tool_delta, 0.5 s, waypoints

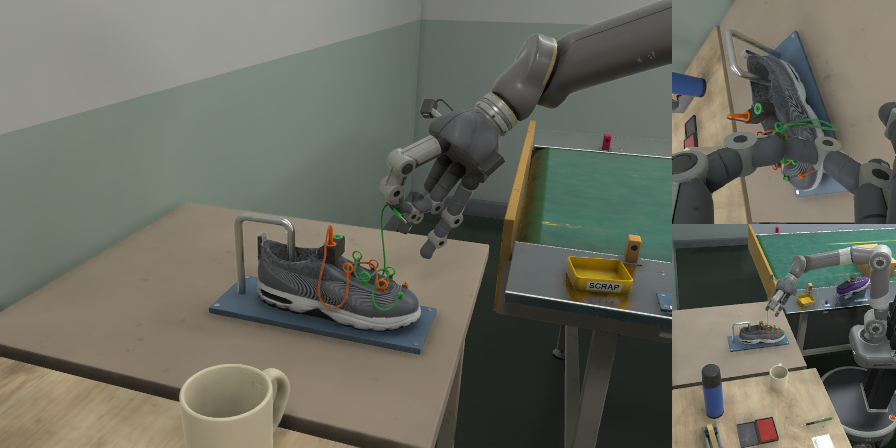R 85 302 816, -73 66 -16, 49 68 54, 0, tips 0 -11 158, 30 94 177, 0 10 161, -30 97 176. Camera 452, 0 37 93, 100 -1 0

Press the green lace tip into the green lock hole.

R497475512528524447500t500517488i500500500m500470477r500500500
